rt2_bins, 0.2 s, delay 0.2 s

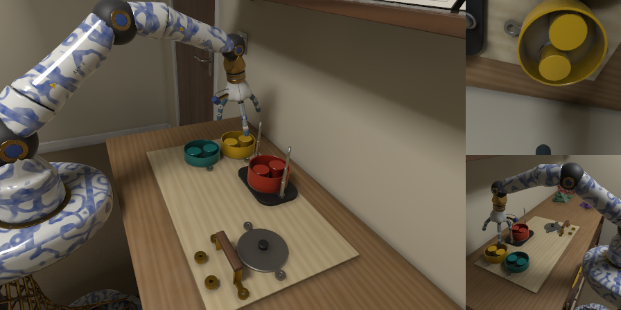R 681 143 161, 21 5 -98, 26 96 10, 142, tips 0 -82 147, 71 40 147, -71 41 146. Base. Camera 242 -639 589, 39 74 -54, 90 -44 5

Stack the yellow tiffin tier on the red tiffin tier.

0 128 130 107 128 128 128 0 128 128 128 128 128 128 128 128 128 128 128 128
